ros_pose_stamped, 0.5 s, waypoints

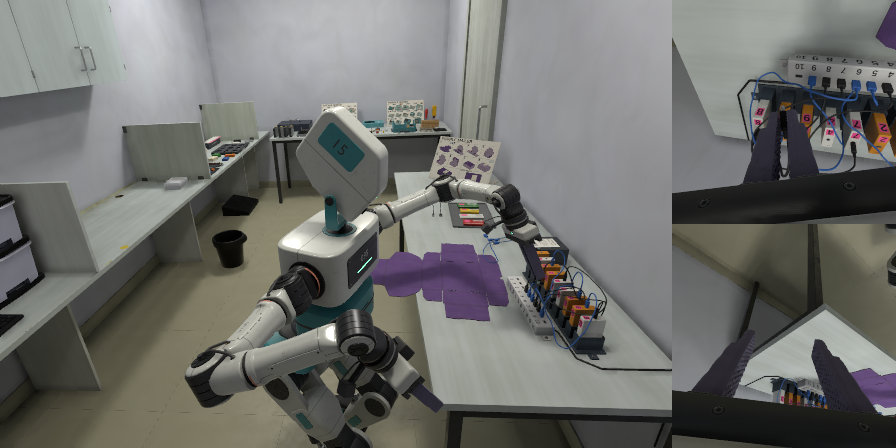R 427 -329 213, 33 47 -82, -82 57 0, 70. L 604 244 212, 45 1 -89, -51 83 -24, 9. Base. Camera 588 -924 860, -45 79 -40, 88 47 -6
right_pose: {position: {x: 0.4274, y: -0.3291, z: 0.2126}, orientation: {x: -0.443, y: 0.844, z: 0.141, w: 0.267}}
right_gripper: {position: 0.0698}
left_pose: {position: {x: 0.6044, y: 0.2441, z: 0.2125}, orientation: {x: -0.286, y: 0.930, z: -0.061, w: 0.222}}
left_gripper: {position: 0.0090}
base: {forward: 0.0000, left: 0.0000, turn_left: 0.000}

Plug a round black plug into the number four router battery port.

right_pose: {position: {x: 0.4277, y: -0.3291, z: 0.2123}, orientation: {x: -0.443, y: 0.844, z: 0.141, w: 0.267}}
left_pose: {position: {x: 0.6629, y: 0.3517, z: 0.2021}, orientation: {x: -0.190, y: 0.910, z: 0.072, w: 0.362}}
left_gripper: {position: 0.0000}
